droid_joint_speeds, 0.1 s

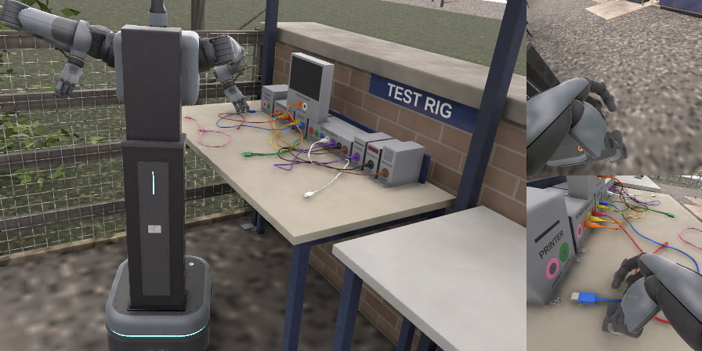R joints 79 29 -124 24 -70 96 4, 605 -352 854, 15 -44 -89, -97 -22 -6, 14, tips 18 26 108, 26 67 109, 6 44 75, -13 40 67. L joints 97 110 -119 119 -87 101 44, 280 440 989, 5 47 -88, 97 19 16, 18, tips 17 -22 108, 26 -70 109, 6 -44 75, -13 -40 67. Torso joints 678. Base. Camera -1748 -220 1568, 91 -10 -41, -7 -99 7

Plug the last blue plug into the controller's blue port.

[-0.03, -0.03, -0.01, -0.04, -0.01, 0.01, -0.05, 0.86, 0.000, 0.000, 0.000, 0.000, 0.000, 0.000, 0.000, 0.000, 0.000, 0.000, 0.000, 0.000, 0.00, 0.00, 0.00, 0.00, 0.00, 0.00, 0.00, 0.81, 0.000, 0.000, 0.000, 0.000, 0.000, 0.000, 0.000, 0.000, 0.000, 0.000, 0.000, 0.000, 0.000, 0.000, 0.000, 0.00]
